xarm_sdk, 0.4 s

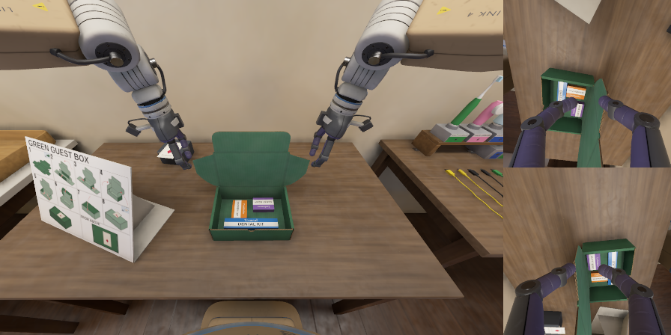R 479 -181 239, 1 17 -99, -99 14 1, 31, tips 0 -24 146, 0 23 147. L 466 182 240, 3 -17 -99, 97 24 -1, 29, tips 0 24 145, 0 -21 145. Base. Head 0 44. Camera 108 0 558, 72 0 -70, 0 -100 0
right.set_servo_cartesian([479.2, -181.3, 238.8, 179.5, 9.8, -98.1])
right.set_gripper_position(208)
right.move_thumb(0.0, -24.2, 145.7)
right.move_index(0.0, 23.2, 146.6)
left.set_servo_cartesian([465.5, 182.2, 240.0, -179.3, 9.8, 103.7])
left.set_gripper_position(194)
left.move_thumb(0.0, 24.2, 145.1)
left.move_index(0.0, -21.1, 145.2)
base.move(0.0, 0.0, 0.0)
head.move(0.1, 44.0)

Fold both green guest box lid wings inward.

right.set_servo_cartesian([498.3, -158.6, 257.4, 180.0, 9.9, -97.8])
right.set_gripper_position(212)
right.move_thumb(0.0, -24.1, 145.6)
right.move_index(0.0, 23.5, 146.7)
left.set_servo_cartesian([497.7, 161.8, 257.7, -180.0, 10.0, 98.2])
left.set_gripper_position(211)
left.move_thumb(0.0, 24.4, 146.0)
left.move_index(0.0, -23.6, 147.0)
